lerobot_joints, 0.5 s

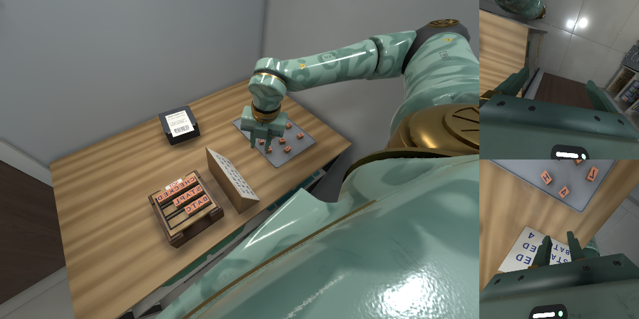R joints 86 75 -95 130 -131 95 81, 355 -316 124, 0 1 -100, -81 -59 0, 31. L joints 23 128 -16 115 153 -92 38, 334 462 348, 0 0 -100, 0 100 0, 110. Torso joints 315. Base. Head -40 56. Camera 129 -46 559, 43 -36 -83, -65 -76 0
{"right_j1.pos": 85.9, "right_j2.pos": 75.4, "right_j3.pos": -94.5, "right_j4.pos": 130.3, "right_j5.pos": -131.4, "right_j6.pos": 95.1, "right_j7.pos": 81.2, "right_grip.pos": 28, "left_j1.pos": 22.6, "left_j2.pos": 128.2, "left_j3.pos": -15.6, "left_j4.pos": 115.1, "left_j5.pos": 152.6, "left_j6.pos": -92.4, "left_j7.pos": 38.3, "left_grip.pos": 100, "t1.pos": 315.4, "forward.pos": 0.0, "left.pos": 0.0, "turn_left.pos": 0.0, "pan.pos": -40.2, "tilt.pos": 55.9}

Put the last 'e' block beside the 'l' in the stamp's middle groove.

{"right_j1.pos": 80.3, "right_j2.pos": 85.6, "right_j3.pos": -96.6, "right_j4.pos": 113.4, "right_j5.pos": -124.6, "right_j6.pos": 80.9, "right_j7.pos": 41.4, "right_grip.pos": 28, "left_j1.pos": 22.6, "left_j2.pos": 128.3, "left_j3.pos": -15.6, "left_j4.pos": 115.1, "left_j5.pos": 152.5, "left_j6.pos": -92.4, "left_j7.pos": 38.4, "left_grip.pos": 100, "t1.pos": 315.3, "forward.pos": 0.0, "left.pos": 0.0, "turn_left.pos": 0.0, "pan.pos": -40.1, "tilt.pos": 55.9}
